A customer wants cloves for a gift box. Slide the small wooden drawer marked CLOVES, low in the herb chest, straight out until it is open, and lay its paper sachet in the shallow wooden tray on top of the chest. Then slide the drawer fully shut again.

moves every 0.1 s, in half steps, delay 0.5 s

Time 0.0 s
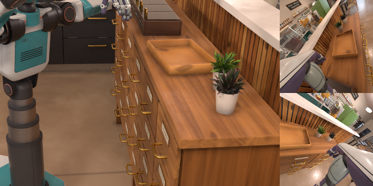C525 R483600622500600500581500441093t515490622i521603619m504605623r487605619l472601598e406573580 L520599733500600500419500559093t515510622i521397619m504395623r487394619l472398598e473621777

hold
L498498500
R500504500e504510497
R500510500e507518495
R500516500e509524494 L500498500e502500498
R500520500e509526494 Le502500498
R500524498e509532494 Le501502496
R500528500e509534494 Le501502496
R500532500e511538494 L498496500e501502494
R498532500e511540492 Le501500494
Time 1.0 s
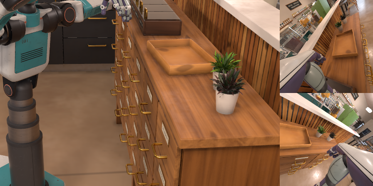C525 R484601622500600500581500441093t515490622i521603619m504605623r487605619l472601598e407575579 L520599733500600500419500559093t515510622i521397619m504395623r487394619l472398598e473621777

R498536500e513544492 Le499502492
R500540500e513546492 Le497502492
R500542500e513546492 Le496502491
R500540500e513546492 Le494500491
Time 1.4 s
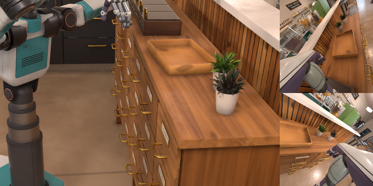C525 R484607622500600500581500441093t515490622i521603619m504605623r487605619l472601598e409582578 L520599733500600500419500559093t515510622i521397619m504395623r487394619l472398598e474621776

R498540500e515546491 Le494500489
R498542500e515546491 Le494502489
R500542500500500502500e515546491 Le492502489
R500540500e515544491 Le492500487
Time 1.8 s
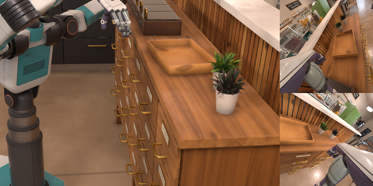C525 R484615622500600500581500441093t515490622i521603619m504605623r487605619l472601598e412592576 L520599733500600500419500559093t515510622i521397619m504395623r487394619l472398598e473622775

R498538500e513542492 Le491502485
R498536500e513542492 L500500500e491502483
R498532500e513542494 Le491502481
R498528502e513536494 Le493502483
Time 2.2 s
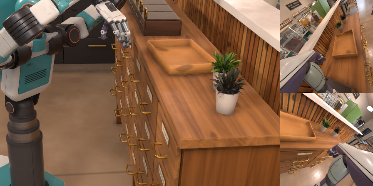C525 R484625621500600500581500441093t515490622i521603619m504605623r487605619l472601598e415602574 L520599733500600500419500559093t515510622i521397619m504395623r487394619l472398598e472622772

R498524502e511530494 Le494502487
R498520502e507524495 L498500500e494500489
R498518500e507520495 L500502500e494502491
R500512500e506516497 Le497502492
